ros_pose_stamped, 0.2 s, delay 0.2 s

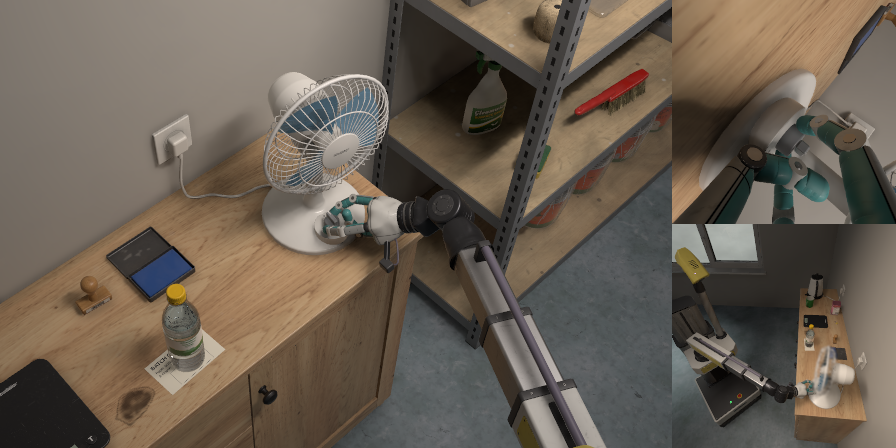R 764 419 41, 23 84 -49, 14 47 87, 34, tips 0 29 103, 21 11 149, -21 11 150. Camera -352 446 1464, 62 -1 -79, 2 -100 4
pose: {position: {x: 0.7641, y: 0.4195, z: 0.0405}, orientation: {x: 0.119, y: 0.855, z: 0.500, w: 0.065}}
gripper: {position: 0.0340}
thumb: {thumb_x: 0.0000, thumb_y: 0.0285, thumb_z: 0.1027}
index: {index_x: 0.0205, index_y: 0.0107, index_z: 0.1495}
middle: {middle_x: -0.0207, middle_y: 0.0110, middle_z: 0.1496}

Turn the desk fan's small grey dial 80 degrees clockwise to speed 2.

pose: {position: {x: 0.7615, y: 0.4204, z: 0.0394}, orientation: {x: 0.215, y: 0.838, z: 0.487, w: 0.123}}
gripper: {position: 0.0193}
thumb: {thumb_x: 0.0000, thumb_y: 0.0286, thumb_z: 0.1026}
index: {index_x: 0.0083, index_y: 0.0050, index_z: 0.1449}
middle: {middle_x: -0.0089, middle_y: 0.0063, middle_z: 0.1453}
